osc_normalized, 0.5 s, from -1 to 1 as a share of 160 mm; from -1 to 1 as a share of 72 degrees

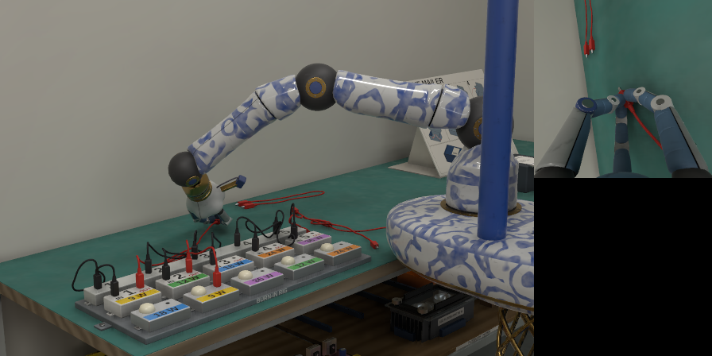R 629 220 28, 39 -65 -65, -32 56 -76, 2, tips 0 -4 144, 12 3 146, -10 3 146. Base. Camera -844 1443 599, 71 -66 -24, -69 -73 -2

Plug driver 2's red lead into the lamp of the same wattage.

[-0.274, 0.221, 0.317, 0.324, -0.333, -0.307, 0.78, 0.000, -0.007, 0.000, 0.000, 0.000, 0.000, 0.003, 0.000, -0.006, 0.000, 0.000, 0.000]
